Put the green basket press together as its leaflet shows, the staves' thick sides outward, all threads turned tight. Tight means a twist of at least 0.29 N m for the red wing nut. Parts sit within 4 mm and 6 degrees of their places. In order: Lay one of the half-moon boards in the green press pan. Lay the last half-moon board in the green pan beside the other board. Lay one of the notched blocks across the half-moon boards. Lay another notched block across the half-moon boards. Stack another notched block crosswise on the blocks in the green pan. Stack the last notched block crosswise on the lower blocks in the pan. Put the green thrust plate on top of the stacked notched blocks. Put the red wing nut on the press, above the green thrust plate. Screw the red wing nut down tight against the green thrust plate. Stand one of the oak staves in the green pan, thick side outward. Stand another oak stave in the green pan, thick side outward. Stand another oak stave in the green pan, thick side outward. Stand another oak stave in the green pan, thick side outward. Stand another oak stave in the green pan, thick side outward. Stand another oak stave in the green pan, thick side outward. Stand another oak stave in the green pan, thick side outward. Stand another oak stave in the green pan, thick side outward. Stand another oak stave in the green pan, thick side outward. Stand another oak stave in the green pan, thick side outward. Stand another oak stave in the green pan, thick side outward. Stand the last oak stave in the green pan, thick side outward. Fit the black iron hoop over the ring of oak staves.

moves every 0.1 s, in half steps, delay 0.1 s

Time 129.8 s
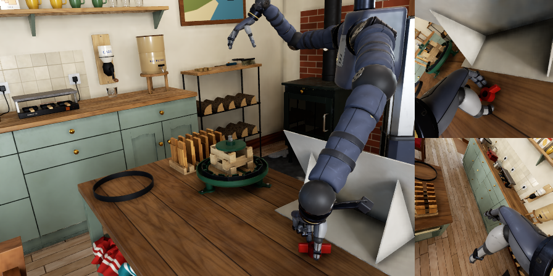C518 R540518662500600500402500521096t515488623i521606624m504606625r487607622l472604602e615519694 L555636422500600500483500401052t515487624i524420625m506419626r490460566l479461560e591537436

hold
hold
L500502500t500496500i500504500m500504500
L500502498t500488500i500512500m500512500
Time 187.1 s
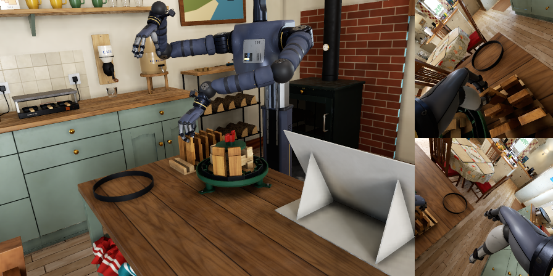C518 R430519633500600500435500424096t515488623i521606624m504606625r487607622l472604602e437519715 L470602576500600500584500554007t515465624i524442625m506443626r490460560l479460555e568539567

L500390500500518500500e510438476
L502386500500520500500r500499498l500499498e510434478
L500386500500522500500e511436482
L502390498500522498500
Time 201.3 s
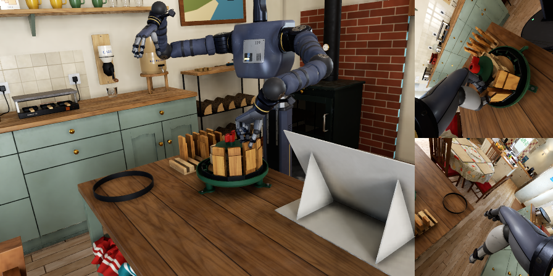C518 R430519633500600500435500424096t515488623i521606624m504606625r487607622l472604602e437519715 L526597517479596482553495415007t515465624i523442626m507443625r490458556l478458550e600539557

L502512498
L502504500
L502500500
hold
Lt501490497i499506498m499506497r500499500
Lt500496499i500502499m500502499r500499500
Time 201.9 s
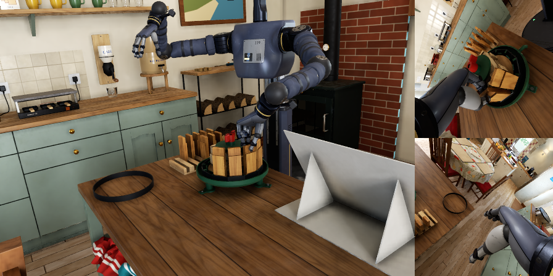C518 R430519633500600500435500424096t515488623i521606624m504606625r487607622l472604602e437519715 L526599517479596483553496415007t515465624i523442626m507443625r490458556l478458550e599540558

L500498500t500501500i500499500m500499500r500501500
L500496500t500502500i500498500m500498500r500501500
L500496500t500503500i500497500m500497500
L500496500t500504500i500496500m500496500
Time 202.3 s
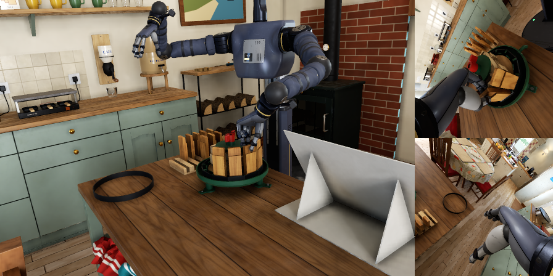C518 R430519633500600500435500424096t515488623i521606624m504606625r487607622l472604602e437519715 L526599516479596483553496415012t515468625i524440626m507441625r490458556l478458550e599540558

Lt500504500i500494500m500494500r500500503l501502502
Li500496500m500496500r500501504l501502505
Lr500501507l500501504
L500496500l500501506
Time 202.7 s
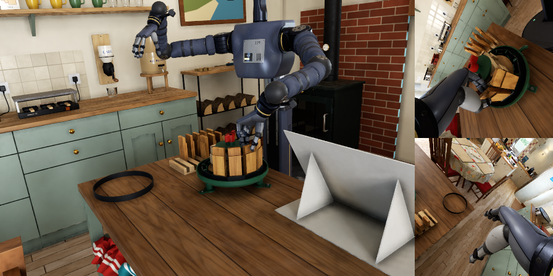C518 R430519633500600500435500424096t515488623i521606624m504606625r487607622l472604602e437519715 L526598516479596483553496415021t515471625i524435626m507435626r490459560l479460554e599540558

L498478502502498500500
L495460507502496500500r500500502l501501504
L480452522502484500500r500500502e527480493
L463452541504472497500
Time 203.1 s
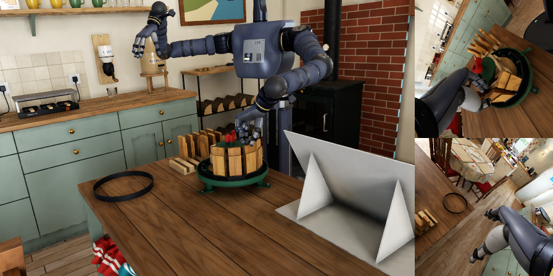C518 R430519633500600500435500424096t515488623i521606624m504606625r487607622l472604602e437519715 L524592518480596483557497418021t515471625i524435626m507435626r490459564l479461559e602537557

L453452553505466495500r500500502
L450456558505464495500
L448462558506462497500
L448472558506460497500
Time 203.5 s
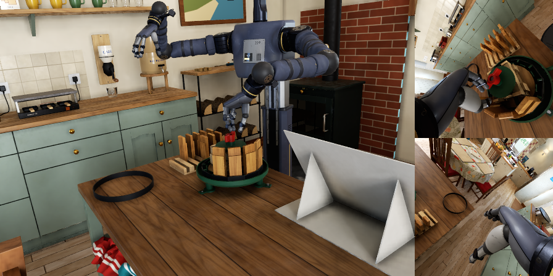C518 R430519633500600500435500424096t515488623i521606624m504606625r487607622l472604602e437519715 L514582530488598482577497436021t515471625i524435626m507435626r490459566l479461560e606535556

L448486558506460497500
L446498561506462499500e486494499
L444508563508462499500e478496500
L442514563508462499500e468500502
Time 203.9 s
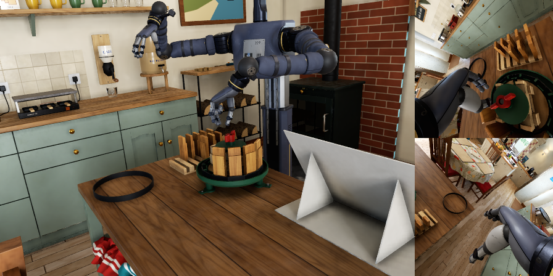C518 R430518633500600500435500424096t515488623i521606624m504606625r487607622l472604602e437519715 L502581543495599484592498460021t515471625i524435626m507435626r490459566l479461560e602534556

L444520563506460499500
L444522563506460499500
L445522565506462501500
L445522565508462501500
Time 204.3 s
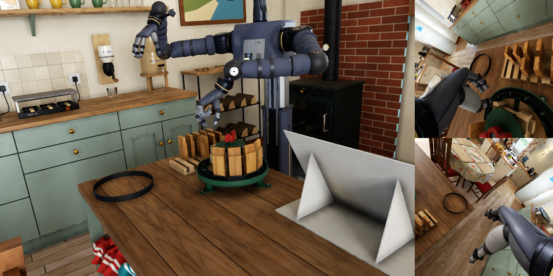C518 R430519633500600500435500424096t515488623i521606624m504606625r487607622l472604602e437519715 L490586556500599488599498488021t515471625i524435626m507435626r490459566l479461560e593535557

L444522563508460501500
L442524563506460501500
L444524563507462503500
L444524563507462503500
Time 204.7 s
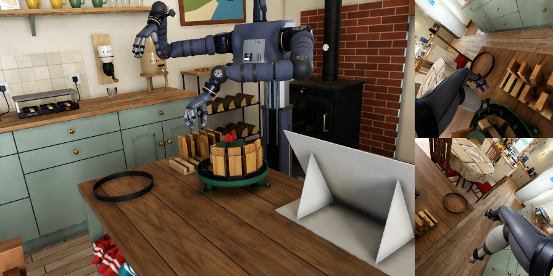C518 R430519633500600500435500424096t515488623i521606624m504606625r487607622l472604602e437519715 L478591570502600494599499516021t515471625i524435626m507435626r490459566l479461560e580541562

L444522563505460503500e431522537
L444522563505460503500
L446522561505462503500
L452522558505466503500
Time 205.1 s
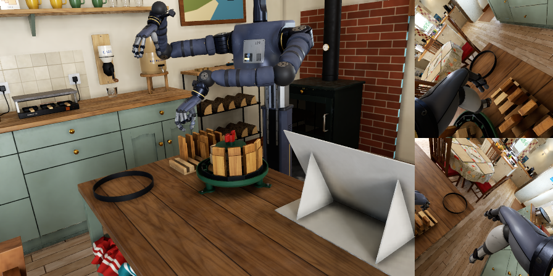C518 R430519633500600500435500424096t515488623i521606624m504606625r487607622l472604602e437519715 L466596583501600498590500544021t515471625i524435626m507435626r490459566l479461560e565546571

L465526543505476503500
L480530526502486502500
L494522509500492500500
hold
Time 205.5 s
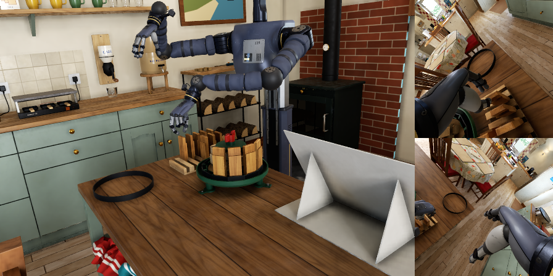C518 R430519633500600500435500424096t515488623i521606624m504606625r487607622l472604602e437519715 L460601590500600500583500555021t515471625i524435626m507435626r490459566l479461560e558550578

hold
L500500500
hold
hold
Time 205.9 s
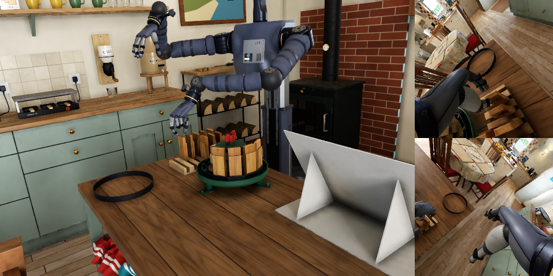C518 R430519633500600500435500424096t515488623i521606624m504606625r487607622l472604602e437519715 L460601590500600500583500555021t515471625i524435626m507435626r490459566l479461560e558550578

L500516500500502502500
L500530500
L502536500
L500530502e501506506
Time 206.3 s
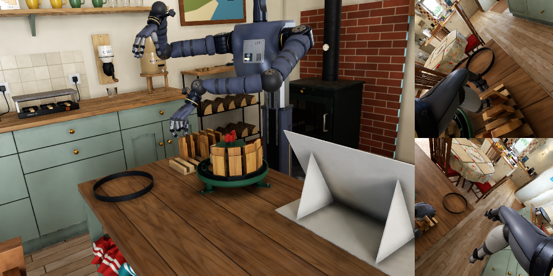C518 R430519633500600500435500424096t515488623i521606624m504606625r487607622l472604602e437519715 L460607590500600500584500555021t515471625i524435626m507435626r490459566l479461560e559552579

L500518500
L500504500
hold
hold
L502500500t500495500i500505500m500505500
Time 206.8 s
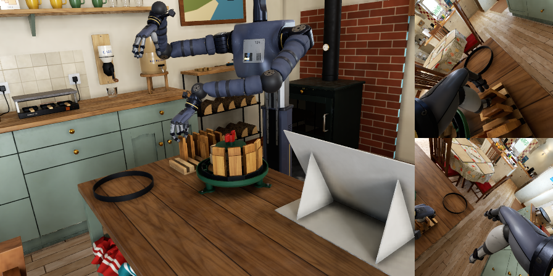C518 R430519633500600500435500424096t515488623i521606624m504606625r487607622l472604602e437519715 L460609590500600500584500555021t515471625i524435626m507435626r490459566l479461560e559552579

L502502500t500494500i500506500m500506500
L502504502t500494500i500506500m500506500
L502504502t500495500i500507500m500506500
Lt500499500i500507500m500506500
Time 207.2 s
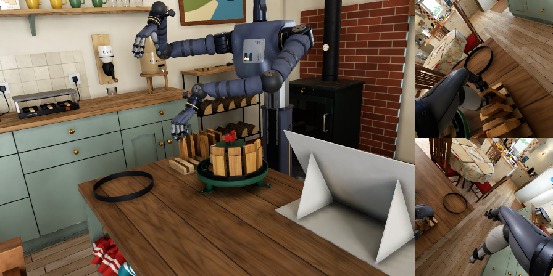C518 R430519633500600500435500424096t515488623i521606624m504606625r487607622l472604602e437519715 L460609590499600500584500555010t515466625i524441626m507442626r490459566l479461560e559553579

Lt500497499i500502499m499502499
Lt501490497i499503498m499503498r500500498l500499499
Lt502483494i498504497m499504497r500500497l500500497
L500496500t502483494i498507497m500506497
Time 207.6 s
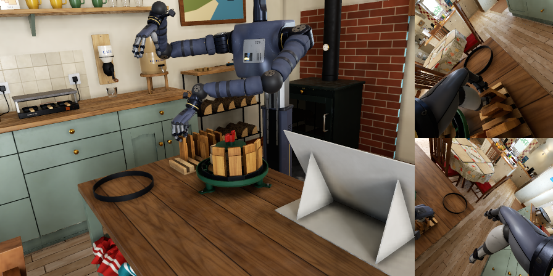C518 R430519633500600500435500424096t515488623i521606624m504606625r487607622l472604602e437519715 L461610590499600500584500555008t515465625i524442626m506443626r490459565l479461558e559553579

L500474500i498508497m500507497r500500497l501500497
L500446500r500500497
L500418500500504500500t501486495i499509497l501499498
L502400500500508500500r499500497l500500498
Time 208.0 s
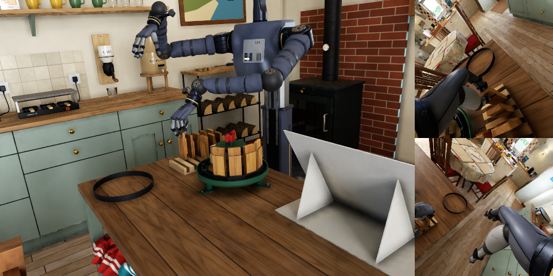C518 R430519633500600500435500424096t515488623i521606624m504606625r487607622l472604602e437519715 L461599590499600500584500554007t515464624i524442626m507442626r491459561l479461555e559549577

L513394492500510500500e506448466
L525398483500512500500m499508496r500500497l500500498e519446460
L545410469500512500500
L564422458500512498500
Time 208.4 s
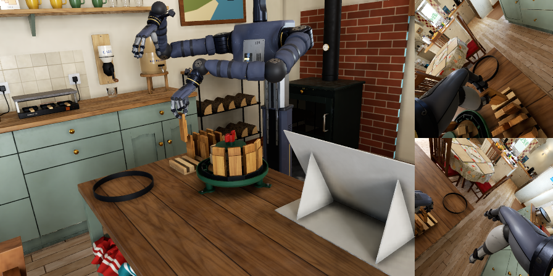C518 R429519633500600500435500424096t515488623i521606624m504606625r487607622l472604602e437519715 L466578587499600500588501547007t515465624i524443625m506443625r490460558l479460553e564539569

L574434450502512498500r500499498l500499499
L578440447502512500500
L579446445500512500500
L581450445500512500500r499499499l500499499e589470464
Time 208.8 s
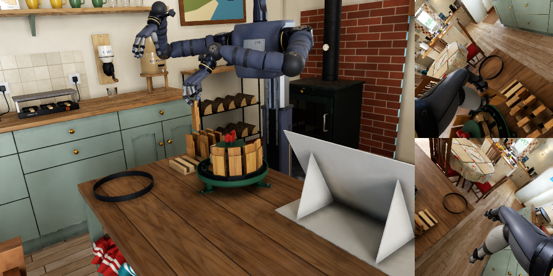C518 R430519633500600500435500424096t515488623i521606624m504606625r487607622l472604602e437519715 L482565576499600500592501539007t515465624i524443625m506443625r490459557l479460552e580534560

L583452444502512498500
L583450444502512498500
L583452444502512500500
L583456444500512500500
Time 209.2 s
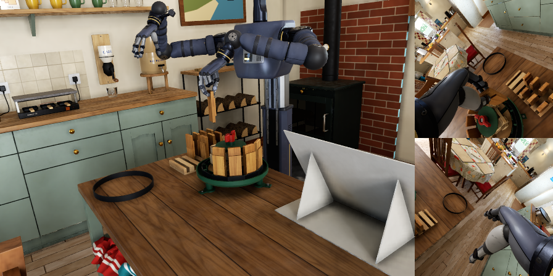C518 R430519633500600500435500424096t515488623i521606624m504606625r487607622l472604602e437519715 L500554564499600500595501530007t515465624i524443625m506443625r490458556l478459551e600528555

L585464442500512498500
L585476442500512498500
L580506447502514500500
L569536453502514500500
